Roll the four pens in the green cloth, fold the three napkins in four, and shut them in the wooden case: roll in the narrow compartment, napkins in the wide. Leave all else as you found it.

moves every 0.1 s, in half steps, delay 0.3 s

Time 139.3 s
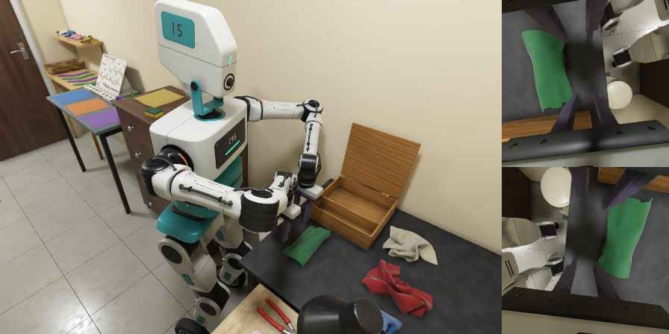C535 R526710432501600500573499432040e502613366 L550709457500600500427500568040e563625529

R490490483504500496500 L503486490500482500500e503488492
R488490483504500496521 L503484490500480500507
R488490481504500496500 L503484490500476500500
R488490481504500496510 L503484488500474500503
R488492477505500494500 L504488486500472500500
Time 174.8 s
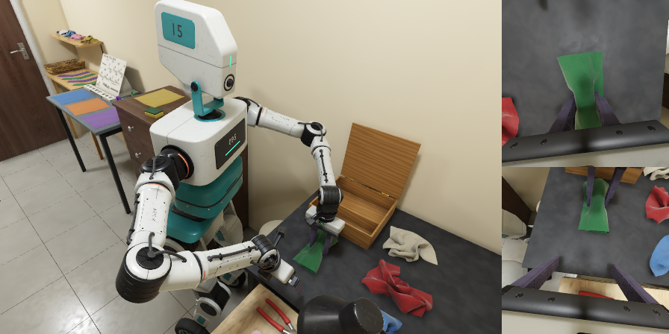C535 R524708386529591530573499432128e448616329 L562719423500600500424500565044e560634496

L500486500
L500484500
L500484500
L500482500
L500484500
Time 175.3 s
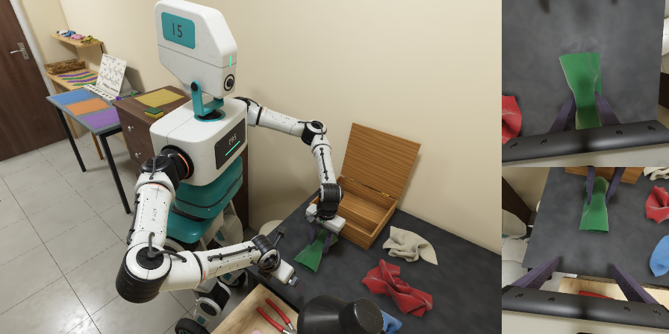C535 R524708386529591530573499432128e448616329 L562716423500600500424500566044e561633497

L500484500
L500486500
L500488500
L500490500
L500490500
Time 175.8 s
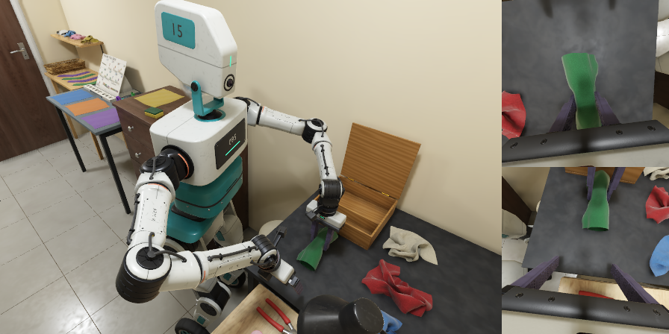C535 R524708386529591530573499432128e448616329 L562712423500600500424500565044e561631497

hold
hold
hold
L500488500500494500500
L500474500500488500500
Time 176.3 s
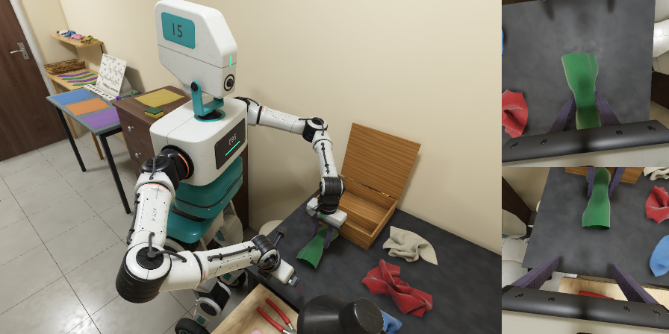C535 R524708386529591530573499432128e448616329 L562710423500600500424500565044e561630497

L502466500500486500500e504478502
L502466502500484500500
L502464502500482500500
L504464502500480500500
L504466504500480502500
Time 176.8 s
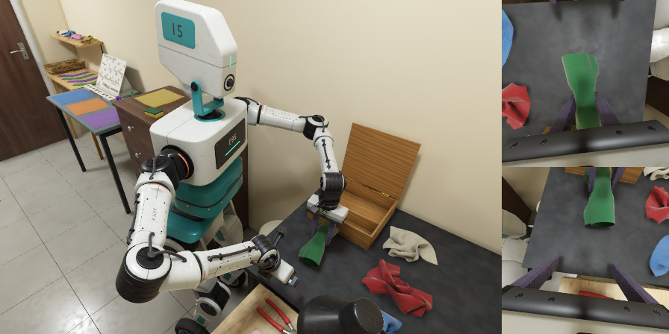C535 R524708386529591530573499432128e448616329 L563704423500600500419500559044e562628498

L504470504500478502500
L505476507502476500500
L507484507502474500500
L509488509500472500500
L513490513500470500500
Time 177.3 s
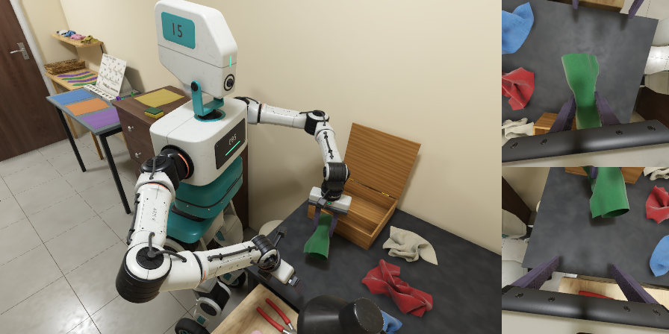C535 R524708386529591530573499432128e448616329 L563695424500600500409500542044e563624499

L514490516500468500500
L516490518500468500500e504490521
L518490520500468500500e504486519
L522492522500468500500e504492523
L523494525500466500500
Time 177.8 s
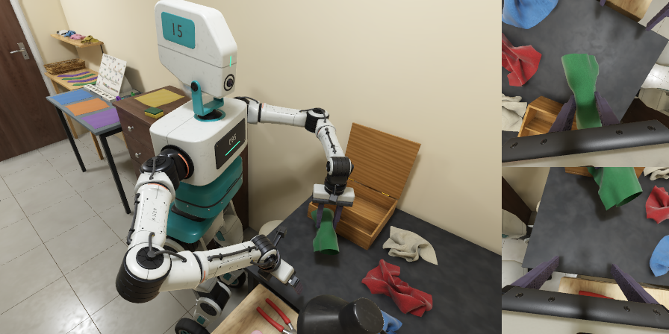C535 R524708386529591530573499432128e448616329 L567692428500600500401500514044e563622502

L523494525500466500500
L525496527500468500500
L527498529500468500500
L527498529500468500500
L525498529502468498500
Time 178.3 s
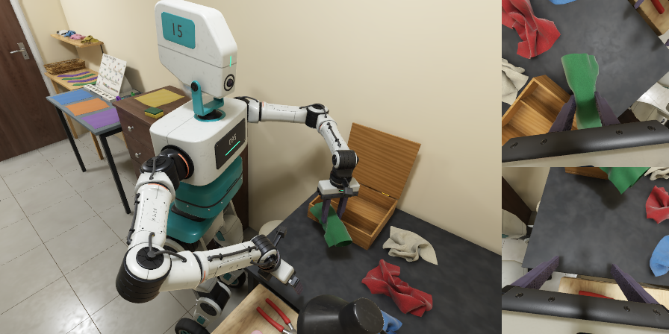C535 R524708386529591530573499432128e448616329 L573690434500600500401500483044e564621508

L527498531502468498500
L533500534500470500500
L534500536500470500500
L532500538500472500500
L531500534500474500500
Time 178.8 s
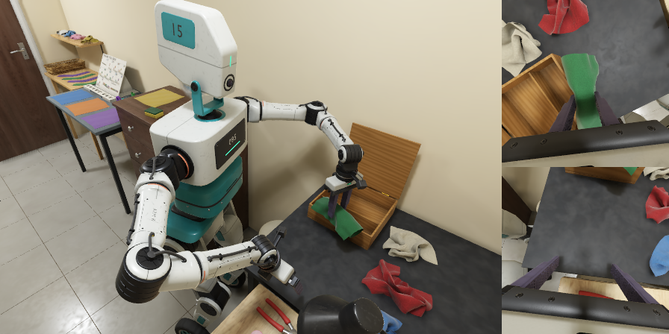C535 R524708386529591530573499432128e448616329 L580690443500600500411500454044e564621515

L527502529500474500500
L520502522500478500500e498496518
L514502516500484500500e498494514
L513506511500488498500
L509510509
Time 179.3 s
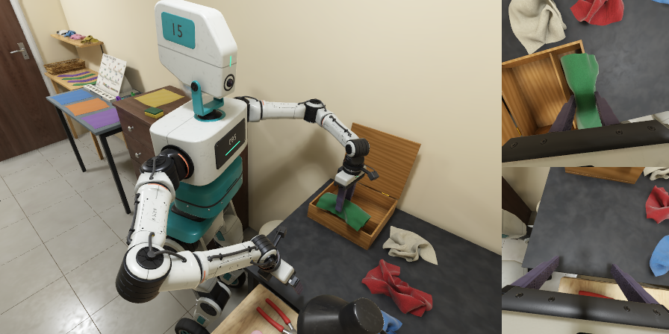C535 R524708386529591530573499432128e448616329 L588691452500600500426500433044e564621523

L505510507500496500500
L503510506
L504506502500498500500
L502502500
hold
